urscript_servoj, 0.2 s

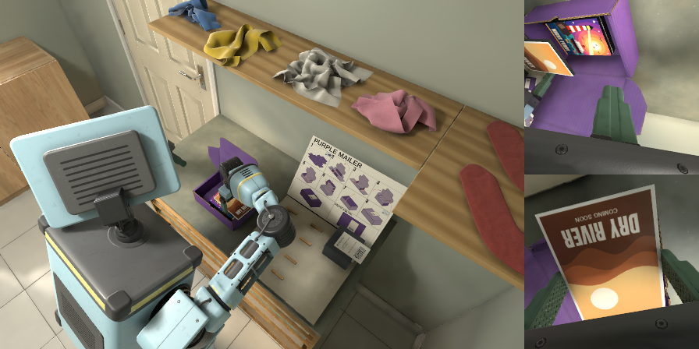R joints 123 5 -105 84 103 -77 -11, 484 31 958, -1 -1 -100, -100 6 1, 99. L joints 66 76 -31 131 89 -68 24, 439 275 1048, 42 -45 -79, 49 85 -22, 0. Torso joints 440. Base. Camera 27 -499 2015, 47 40 -79, 65 -76 1
servoj([2.1535, 0.0879, -1.8405, 1.4599, 1.7926, -1.3521, -0.1926]) # right
rq_move(25) # right
servoj([1.1495, 1.3329, -0.5354, 2.2839, 1.5568, -1.1946, 0.4124]) # left
rq_move(255) # left
set_torso([0.440])
set_base([0.000, 0.000, 0.0000])

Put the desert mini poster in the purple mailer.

servoj([2.1070, -0.0419, -1.8225, 1.2863, 1.7844, -1.3740, -0.2779]) # right
rq_move(43) # right
servoj([1.1487, 1.3336, -0.5354, 2.2841, 1.5571, -1.1931, 0.4119]) # left
